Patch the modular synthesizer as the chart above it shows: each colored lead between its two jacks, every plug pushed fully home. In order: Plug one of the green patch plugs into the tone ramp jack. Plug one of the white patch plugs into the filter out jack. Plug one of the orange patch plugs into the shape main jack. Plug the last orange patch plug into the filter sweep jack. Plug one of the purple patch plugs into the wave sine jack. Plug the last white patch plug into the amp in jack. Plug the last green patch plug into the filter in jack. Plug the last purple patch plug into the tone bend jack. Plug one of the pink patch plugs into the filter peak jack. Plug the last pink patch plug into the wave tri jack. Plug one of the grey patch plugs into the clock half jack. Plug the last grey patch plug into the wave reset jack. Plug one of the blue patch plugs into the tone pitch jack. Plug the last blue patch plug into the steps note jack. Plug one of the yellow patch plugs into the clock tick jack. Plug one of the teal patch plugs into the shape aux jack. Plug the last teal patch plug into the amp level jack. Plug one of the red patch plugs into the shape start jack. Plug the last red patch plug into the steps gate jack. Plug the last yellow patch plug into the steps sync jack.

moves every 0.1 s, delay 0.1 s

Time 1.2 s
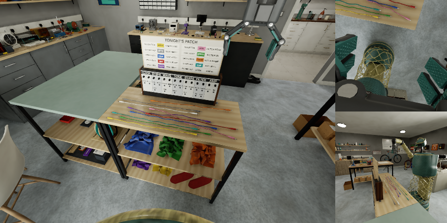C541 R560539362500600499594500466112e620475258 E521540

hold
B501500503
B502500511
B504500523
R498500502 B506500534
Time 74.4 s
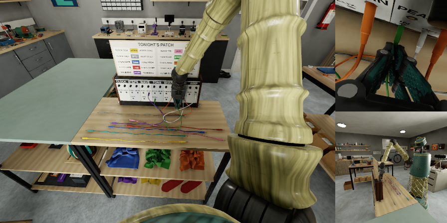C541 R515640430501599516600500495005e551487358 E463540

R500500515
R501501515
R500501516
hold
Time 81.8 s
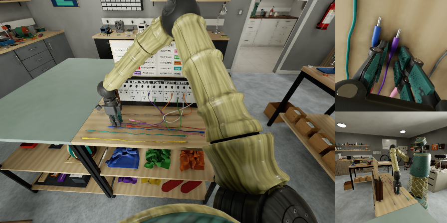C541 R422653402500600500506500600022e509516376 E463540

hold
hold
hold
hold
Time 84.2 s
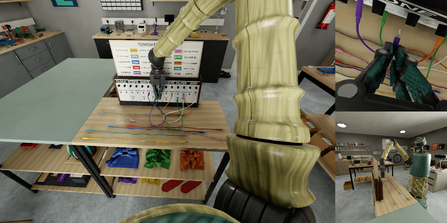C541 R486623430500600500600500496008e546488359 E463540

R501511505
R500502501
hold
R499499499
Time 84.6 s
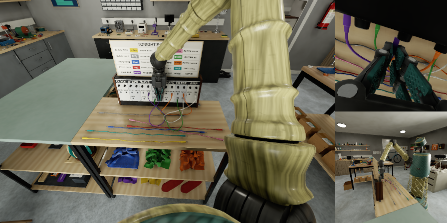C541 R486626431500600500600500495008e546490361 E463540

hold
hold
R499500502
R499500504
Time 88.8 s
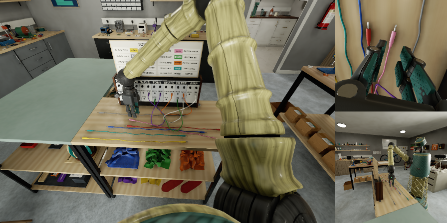C541 R448643408500600500526500597028e532506373 E463540

R500507499e498504503
hold
hold
hold
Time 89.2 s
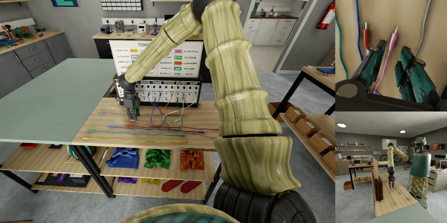C541 R448645408500600500525500597028e532507374 E463540

R499508499500500500494
R498515498500499500500
R499518499
R499516500
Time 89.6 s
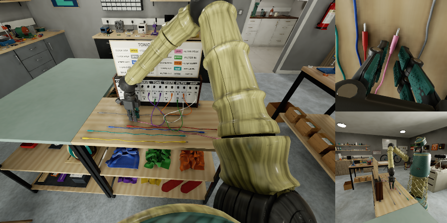C541 R448650408500600500525500597022e529509375 E463540

R500510500
R500506499
hold
hold
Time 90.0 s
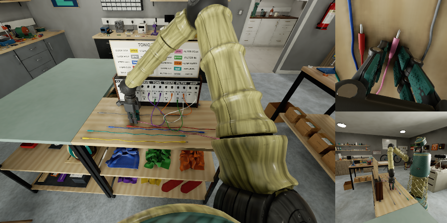C541 R447653408500600500525500597022e527510376 E463540

R500503500500500500490
R500503500500500500490
R500503500500500500490
R500503500500500500494
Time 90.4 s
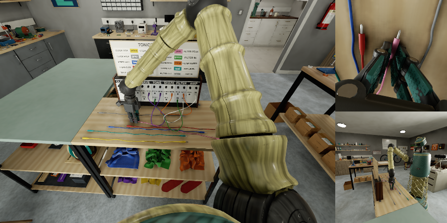C541 R447653408500600500525500597012e527511376 E463540

R500503500500500500494
hold
R500492500e507496498
R500472500e514487493
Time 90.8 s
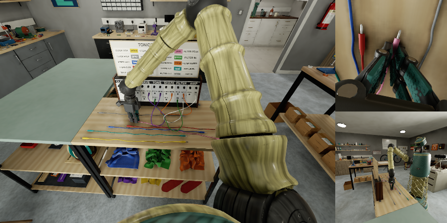C541 R448652408500600500525500597008e528510376 E463540

R498450501501501500500e519477487
R495436500501503500500
R489432501500504500500
R483433504499505500500e507477482
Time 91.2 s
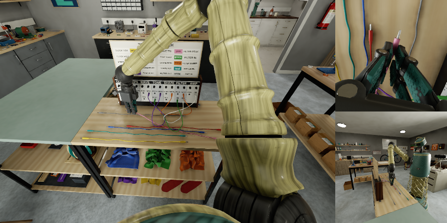C541 R445628408500600501528500596008e535499369 E463540

R478434506499507500500e500481484
R475435506500508500500e492482484
R472435506500509500500e486482484
R471436506500511499500e482484484
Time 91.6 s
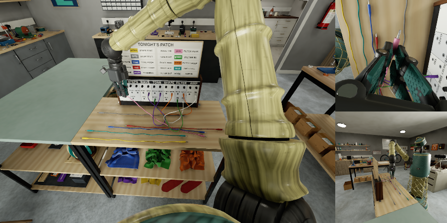C541 R435599411500600500539500592008e533491362 E463540

R471437507500511500500
R472437507500511500500
R472437507500512500500
R472437506500512500500e474492486
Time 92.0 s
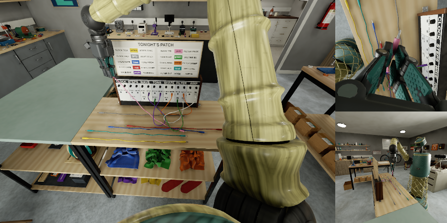C541 R423572414500600500554500584008e524485354 E463540

R472437507500512500500e473495488
R473437508500512500500e469497488
R472438507500512500500e465499488
R472439506500511500500e462503490
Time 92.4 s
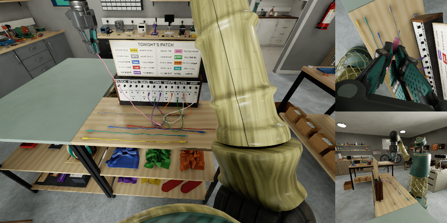C541 R411545417500600499568501573008e511483349 E463540

R475445506501510500500e462506492
R480453505501509500500
R491469503500507500500
R505486501500506500500
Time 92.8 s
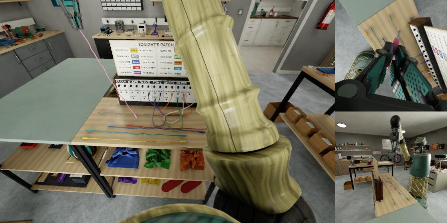C541 R403525418500600500577501564008e498486346 E463540

R521507499500506500500
R534526495500508500500
R542542492500510500500
R545548491500511500500e551483497
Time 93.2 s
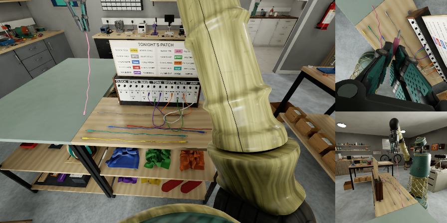C541 R415534417500600500584500555008e512479344 E463540

R547549492500511500500e548488498
R548548494500511500500e543491498
R550546497500512500500e540493498
R552544500500512500500e537495499
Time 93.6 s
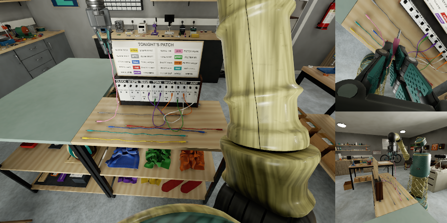C541 R436555415499600501592500539008e531474343 E463540

R553543503499512499500e535498500
R554542506499511499500e533501502
R555541507500511500500e533502502
R555540507500512500500e531503501
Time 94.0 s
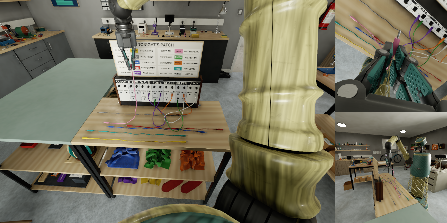C541 R460574417499600500597500523008e547474344 E463540

R555539506500512499500e528504502
R555540507500511499500
R554540507500510500500
R555541507500509500500
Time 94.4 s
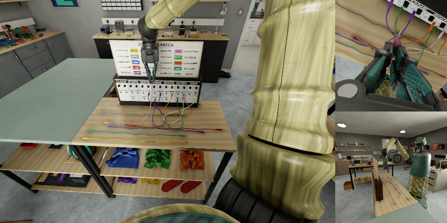C541 R484592420499600500600501506008e559477345 E463540

R555541507500507499500e526511506
R554541508500506499500
R548543510500504499500
R540545512500503499500e513518517
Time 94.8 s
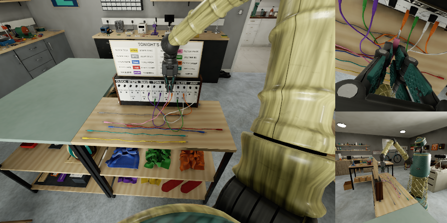C541 R506610424499600500600500497008e569482349 E463540

R527544512e507520520
R514538512
R505526509501500500500
R500511504
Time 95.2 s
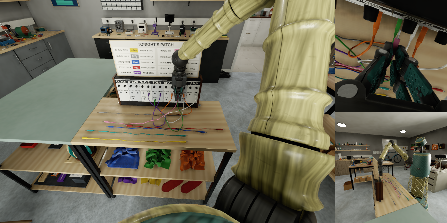C541 R515626429500600499600500495008e571490356 E463540

hold
hold
hold
hold
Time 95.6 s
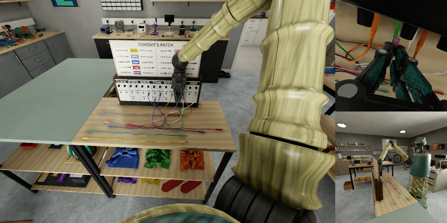C541 R515626430500600500600500495008e570490357 E463540

R500500500
R500499500
R500499503
R499499506
R500500506
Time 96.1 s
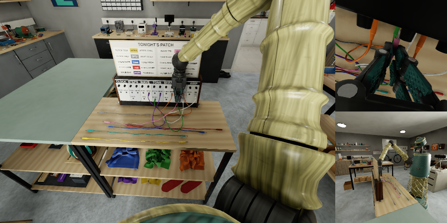C541 R515626431500600500600500496008e570491358 E463540

R500500505
R500499506
R500499507
R500500506
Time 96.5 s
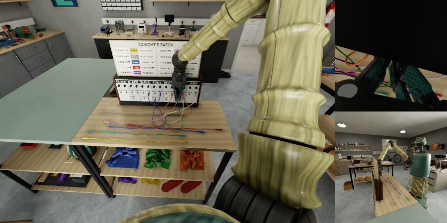C541 R515626433500600500600500495008e570492359 E463540

hold
hold
R500500504
R500500507
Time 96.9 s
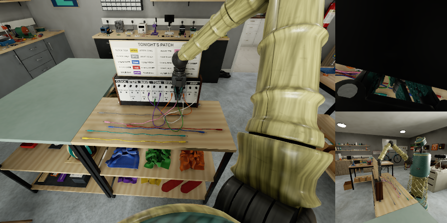C541 R515626434500600500600500495008e570492359 E463540

R500500508
R500500508
R500500506
hold
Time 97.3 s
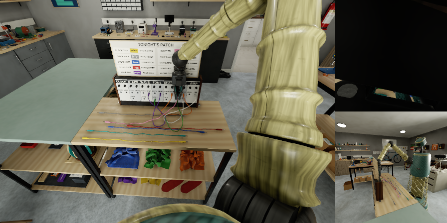C541 R515626436500600499600500495008e570493360 E463540

hold
R500501506
R500501507
hold
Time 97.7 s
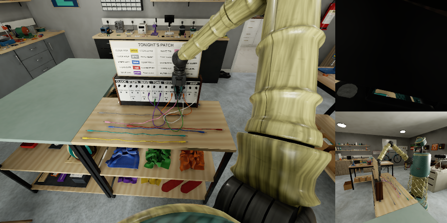C541 R515626436500600499600500495008e570494361 E463540

hold
R500501504502500500520
R499498500
R496486494e503491490
R490473486e503485485
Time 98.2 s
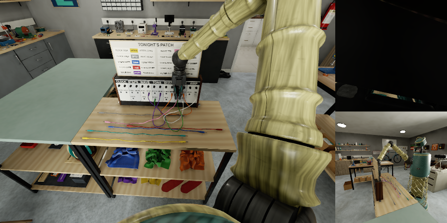C541 R515626435500600500600500495029e570492358 E463540

R477471482500497500500
R462481482500493500500
R447496483500486499500e474496503
R438505483500478500500e471504511
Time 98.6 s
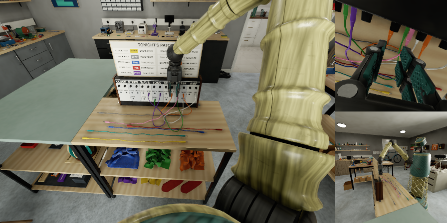C541 R503616429500600500600500503028e564487356 E463540

R435509482501472500500e470508515
R434509481501469501500e469511516
R433510481501468501500e468513516
R433510482500468501500e467516517
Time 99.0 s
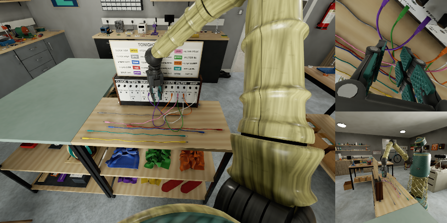C541 R475620421500600501590499543028e550491362 E463540

R434510483500468501500e465517517
R434510482500468501500e464518516
R433510482501468501500e463520514
R434510482501469502500e462521513
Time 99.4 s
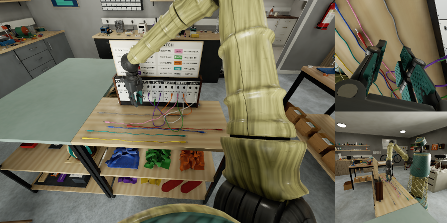C541 R447625413499600501561500579028e533499368 E463540

R437512483500471502500e461522512
R442515485500474501500e462523511
R452523487500480501500
R464530491500486501500
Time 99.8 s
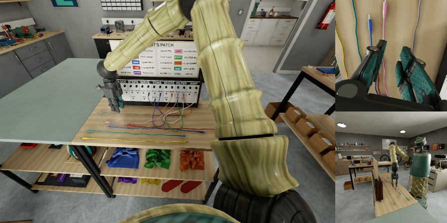C541 R421631405498600500524500597028e516508372 E463540

R480534495500492501500
R491532498
R498521500501499501500
hold
